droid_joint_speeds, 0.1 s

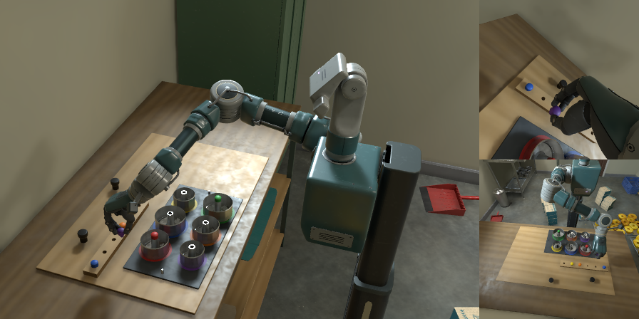R joints 100 7 -109 86 -117 67 -93, 602 120 116, 0 0 -100, 100 3 0, 12, tips 14 32 124, 24 59 126, 6 58 125, -10 40 60, -21 40 54. Torso joints 697. Base. Camera 20 1081 1135, 21 -79 -58, -96 -28 4

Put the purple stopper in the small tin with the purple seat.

[0.16, 0.28, 0.00, 0.98, -0.15, 0.33, 0.61, 1.00, -0.001, 0.010, -0.010, 0.000, 0.000, 0.000, -0.002, -0.001, -0.011, 0.001, 0.009, -0.017, -0.003, 0.003, -0.014, 0.000, 0.000, 0.000, 0.00]
